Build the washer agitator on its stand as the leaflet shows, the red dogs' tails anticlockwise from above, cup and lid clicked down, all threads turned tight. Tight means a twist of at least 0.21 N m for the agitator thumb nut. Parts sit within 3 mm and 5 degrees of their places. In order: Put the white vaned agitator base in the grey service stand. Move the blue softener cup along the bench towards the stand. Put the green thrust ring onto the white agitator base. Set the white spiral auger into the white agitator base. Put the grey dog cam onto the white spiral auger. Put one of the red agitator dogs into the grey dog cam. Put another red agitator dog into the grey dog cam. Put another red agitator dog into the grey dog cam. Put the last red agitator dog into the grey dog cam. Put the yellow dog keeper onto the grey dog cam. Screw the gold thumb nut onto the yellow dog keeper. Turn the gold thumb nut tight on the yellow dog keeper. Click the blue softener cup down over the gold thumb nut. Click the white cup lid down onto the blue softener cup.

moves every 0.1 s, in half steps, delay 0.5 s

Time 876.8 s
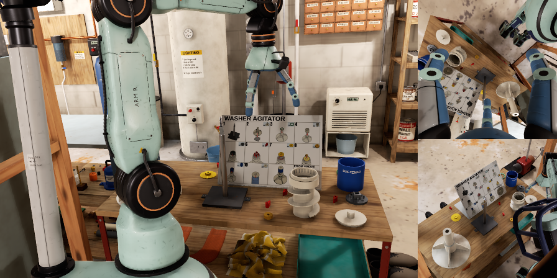C520 R535559479500600500401500511142t500418647i571541647m429541647e459492436

hold
B504497496
B513490488
B525482477
B535475468
B540471463
B539472464
B532476470
B521484479
B509493490
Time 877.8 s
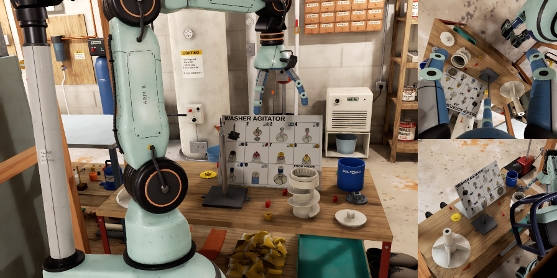C520 R548559484501600500402501518142t500418647i571541647m429541647e467492445

hold
hold
hold
hold
hold
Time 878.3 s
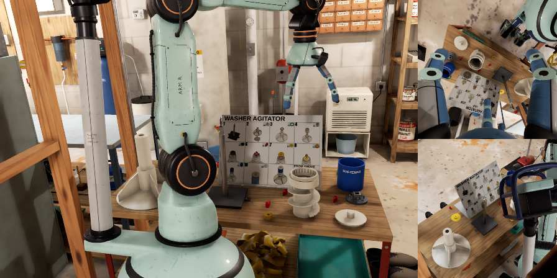C520 R564559489500600500404500526142t500418647i571541647m429541647e482492458

hold
R488504521t500504500i496498500m504498500
R478508548t500512500i490494500m510494500
R463512574i490494500m510494500
R448516593t500510499i491495499m509495499
